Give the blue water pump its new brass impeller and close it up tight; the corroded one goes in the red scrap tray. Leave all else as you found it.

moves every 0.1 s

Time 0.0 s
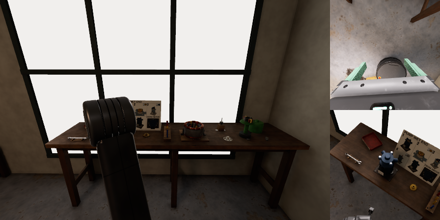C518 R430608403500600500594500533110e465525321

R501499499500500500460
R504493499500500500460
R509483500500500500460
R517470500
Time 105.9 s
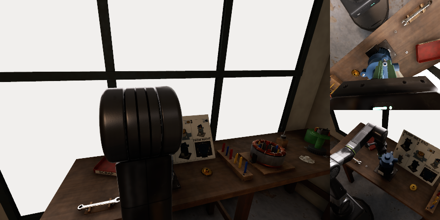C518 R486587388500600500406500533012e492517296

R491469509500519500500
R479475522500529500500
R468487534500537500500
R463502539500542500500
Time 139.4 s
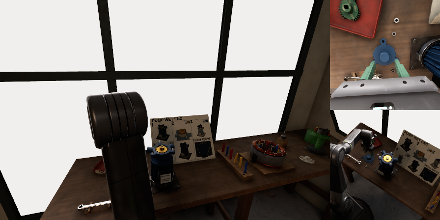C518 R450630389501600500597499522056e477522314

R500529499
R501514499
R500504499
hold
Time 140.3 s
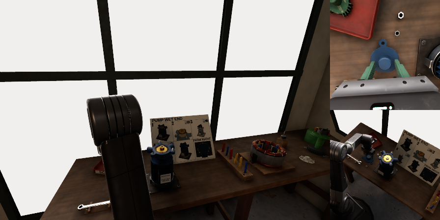C518 R450640389501600500597499522056e473524320

R500508499
R500502499500500501500
hold
R501499500500500500460
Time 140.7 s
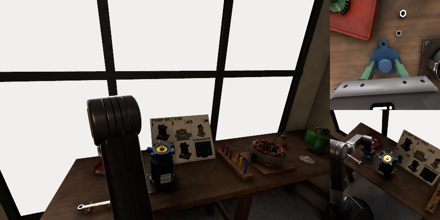C518 R450642389500600500597500522056e473525321

R501499500500500500460
R501499499500500500460
R501499499500500500460
R500499499500500500490
R500499499500500500490
R501499499500500500490
hold
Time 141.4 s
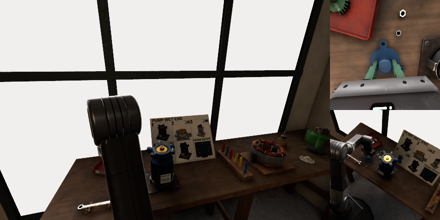C518 R450642389500600500597500522040e473525321

hold
hold
R500499500
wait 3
R501487499
R501473499
R502457500
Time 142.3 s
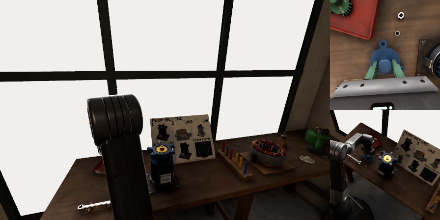C518 R450639389500600500597500522040e474524318

R503445500
R505438500
R508436500
R512437502
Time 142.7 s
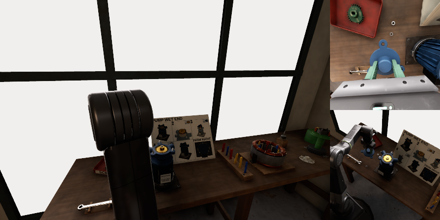C518 R452613389500600500597500522040e481520308

R517438503
R523441504
R531445504
R541455506
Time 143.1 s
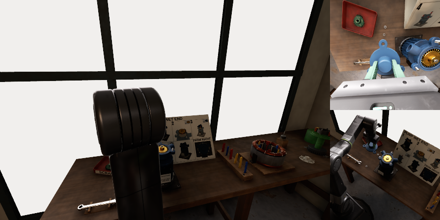C518 R459591391500600500597500522040e486518302

R549465508
R556479510
R559491510
R555505509
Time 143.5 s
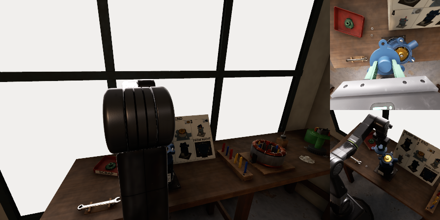C518 R484578395499600500597501522040e491518303

R545515507
R526520504
R510519502
R502511500
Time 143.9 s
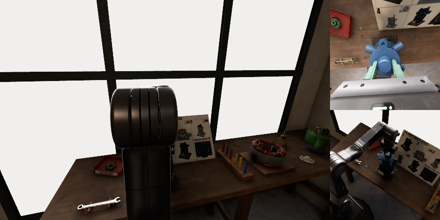C518 R497586397500600500597500522040e492518305

hold
hold
hold
R499500499
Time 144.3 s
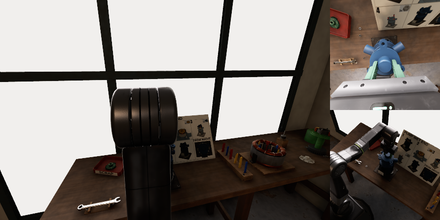C518 R497587397500600500597500522040e492518305

R499502499
R499504499
R500505499
R500506499
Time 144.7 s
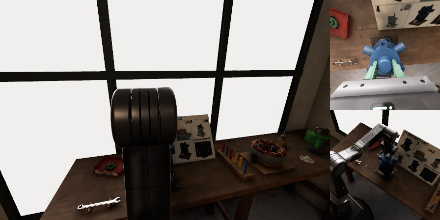C518 R497590397500600500597500522040e492518306

R500507499
R500507499
R500506499
hold
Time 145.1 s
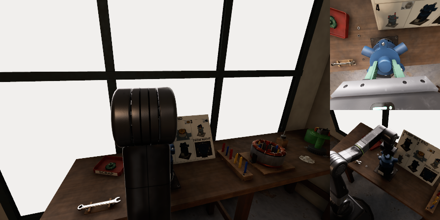C518 R497592397500600500597500522040e492518306

hold
R500503499500500500515
hold
hold
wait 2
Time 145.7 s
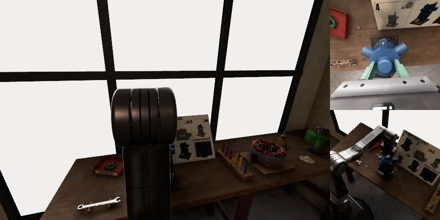C518 R497593397500600500597500522055e492518306

hold
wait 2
R500489499
R499477500500499500472
R491468504
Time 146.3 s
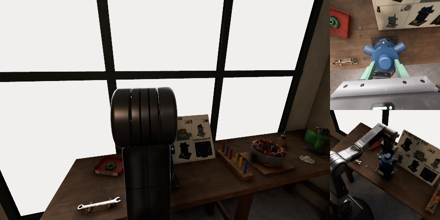C518 R496587398500600500597500523055e492518306

R480468510
R465480520
R453497527
R449513529
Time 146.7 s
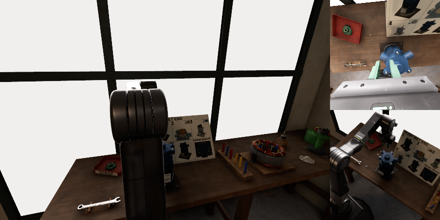C518 R480581407500600500597500523027e488520313

R451523527
R457535523
R464544520
R472551516
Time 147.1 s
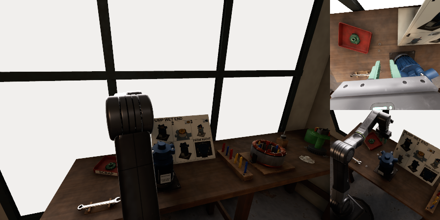C518 R464594416501600500597500523027e480525325

R478556512
R485559508
R490560505
R494558503
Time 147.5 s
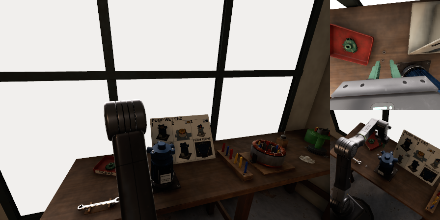C518 R456623420500600500597500523027e474531334

R496554502501499500500
R498542500
R500528499
R501513499
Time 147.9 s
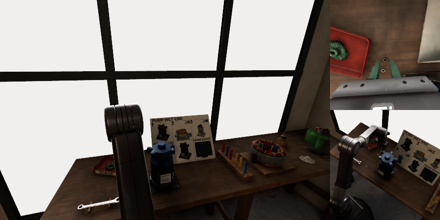C518 R455638421501600500597499524027e471535341

hold
hold
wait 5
R501505500
R501511500
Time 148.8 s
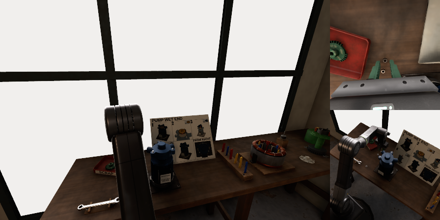C518 R455640421500600500597500524027e471536342

R501513499
R501511499
hold
R500501500
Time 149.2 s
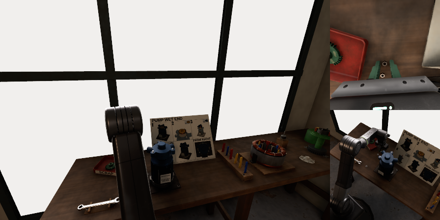C518 R456645421500600500597500524027e470537343

hold
R500499499500500501473
hold
hold
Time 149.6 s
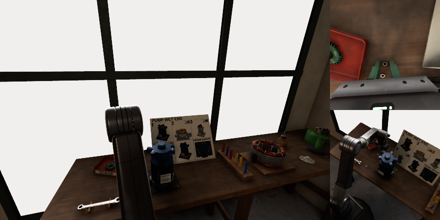C518 R455645421500600500597500524027e470537343

hold
hold
hold
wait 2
R501487500500497500500
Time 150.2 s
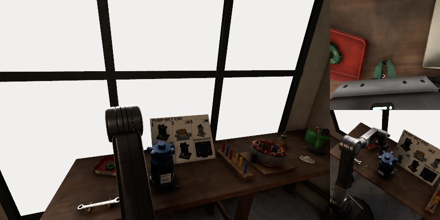C518 R456644421500600500597500524012e470537343

R501473500500491500500
R502458498500480500500
R503448496500469500500
R505442494500460500500
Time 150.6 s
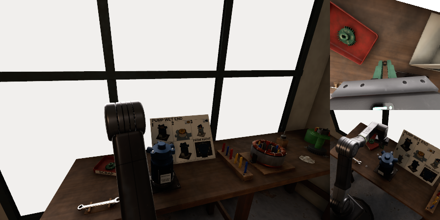C518 R456625420499600500582500557012e473532337

R506442493500455499500
R509446491500454499500
R512449488500454500500
R515453484500453500500
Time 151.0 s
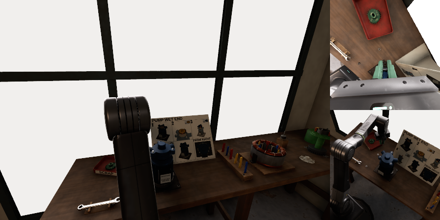C518 R461602416500600501527500596012e478527328

R518456480500453500500
R523461475500453499500
R528466470500453499500
R533474464500454500500
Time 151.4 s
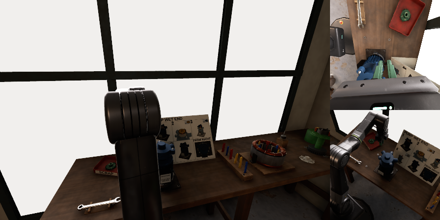C518 R471586405500600501458499591012e484521315

R537483460499455500500
R537495460499459499500
R533505465500466499500
R521513477500477500500
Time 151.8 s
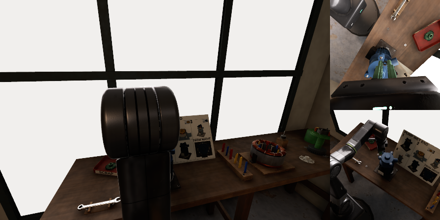C518 R484585390500600500419500558012e491517298

R510516489500487500500
R503512497
hold
R500500500500500500500
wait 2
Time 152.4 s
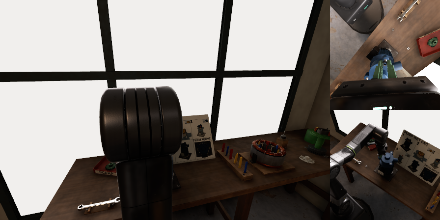C518 R487589388500600500412500548012e492517296

R499501500
R499502500
R499505500
R500508499
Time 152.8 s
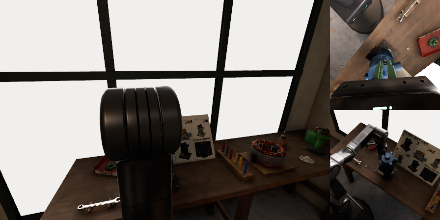C518 R487591388500600500412500548012e492517297

hold
R500502500
hold
hold
R500502500500523500500
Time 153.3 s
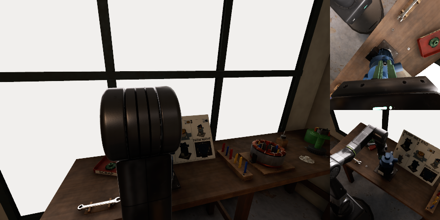C518 R487592388500600500414500552012e492517297

R500502500500546500500
R500501500500555500500
R500501500500556500500
R500501500500557500500
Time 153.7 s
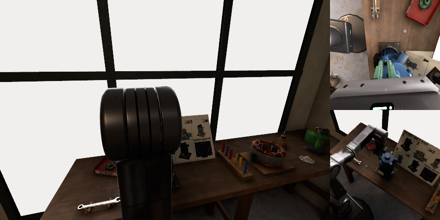C518 R487592388500600500478500598012e492517297

R500501500500557500500
R500501500500556500500
R500500500500556500500
R500500500500556500500
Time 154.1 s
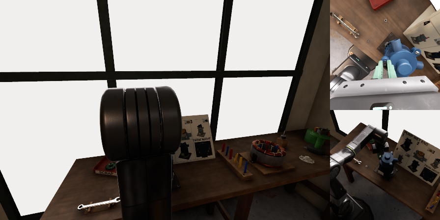C518 R487592388500600500558500581012e492517297

R500500500500556500500
R500500500500556500500
R500500500500556500500
R500499501500556500500
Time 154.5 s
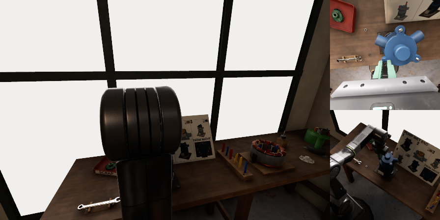C518 R487592388500600500599500511012e492517297

R500499501500556500500
R500499501501556500500
R501499501501556500500
R501499501500555500500
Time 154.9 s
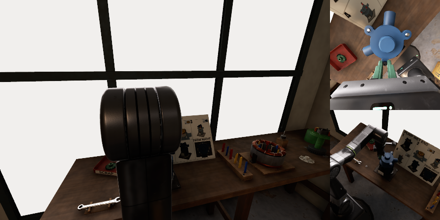C518 R487592388500600500574500433012e492517297

R501498500500555500500
R501498500500556500500
R501498500501556499500
R501498500500556499500
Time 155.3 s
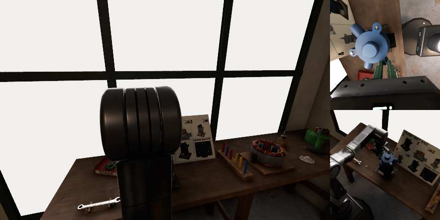C518 R487592388500600500501500400012e492517297

R501498500500556500500
R501498500501556500500
R501497500501552500500
R501497500500532500500
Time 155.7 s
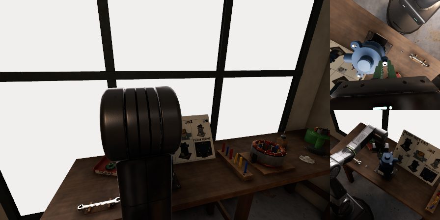C518 R487592388500600500431500428012e492517297

R501497500500511500500
hold
hold
R501497500500500500510
R501497500500500500509
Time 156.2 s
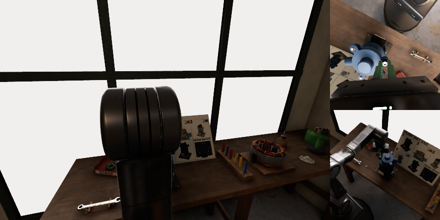C518 R487592388500600500427499431012e492517297

hold
hold
hold
hold
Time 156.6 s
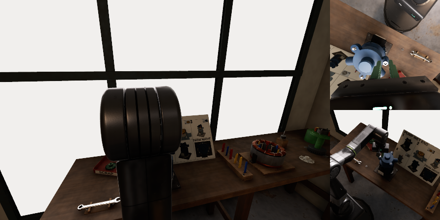C518 R487591388500600500427500431021e492517297

R500500499500487500500
R500500499500463500500
R500500499501447500500
R500500500501443500500
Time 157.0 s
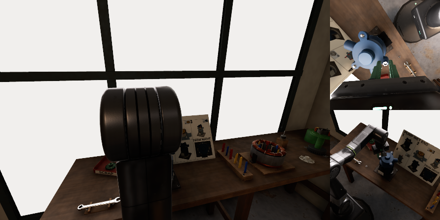C518 R487591388500600500476500403021e492517297

R500500500500442500500
R500500500500442499500
R500500499500442500500
R500500499500442500500
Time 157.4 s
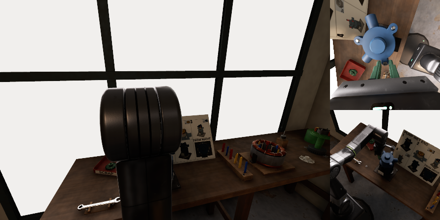C518 R487591388500600500550500413021e492517297

R500500499500442500500
R500500499500442500500
R500500500500442500500
R500500500500441500500
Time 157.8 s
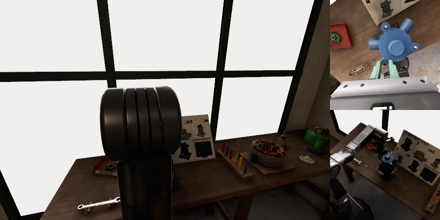C518 R487592388500600500600500493021e492517297

R500499500500441500500
R500499499500442500500
R500500499500442499500
R500500499501442499500
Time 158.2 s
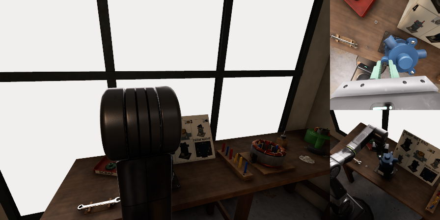C518 R487592388500600500569500572021e492517297

R500500500500442500500
R500500499500442500500
R500500500500442500500
R500499499500442500500
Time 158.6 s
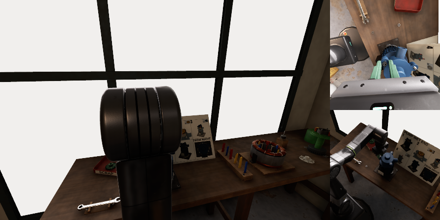C518 R486592388500600500489500599021e492517297

R501500500500442500500
R501500499500442500500
R500500499500442500500
R500500499500442500500
